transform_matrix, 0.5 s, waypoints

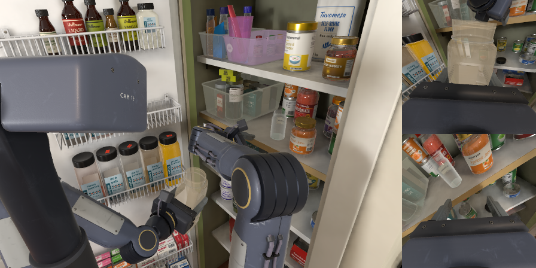R 525 -236 1230, 57 -71 -41, -81 -44 -38, 84. L 370 -47 1153, 92 -36 -14, -39 -89 -24, 70. Camera -168 -178 1648, 87 16 -47, 15 -99 -4
right matrix: -0.087 -0.815 0.573 0.525 -0.551 -0.440 -0.709 -0.236 0.830 -0.377 -0.410 1.230; gripper: 0.084
left matrix: 0.041 -0.385 0.922 0.370 -0.277 -0.891 -0.360 -0.047 0.960 -0.240 -0.143 1.153; gripper: 0.070

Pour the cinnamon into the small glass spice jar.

right matrix: 0.115 -0.720 0.684 0.561 -0.127 -0.694 -0.709 -0.246 0.985 -0.005 -0.171 1.271
left matrix: 0.062 -0.313 0.948 0.370 -0.238 -0.927 -0.290 -0.039 0.969 -0.208 -0.132 1.156; gripper: 0.060
